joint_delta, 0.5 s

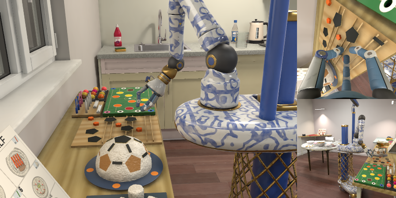R joints 57 35 -7 139 97 44 22, 353 -219 87, 64 16 -75, -76 3 -65, 17, tips 0 -16 146, 14 8 146, -14 8 147. Torso joints 576. Base. Camera 352 1041 536, -2 -95 -31, -100 3 -2

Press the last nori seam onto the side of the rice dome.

R563607470475628586283500t500500500i500500500m500500500 B500500500
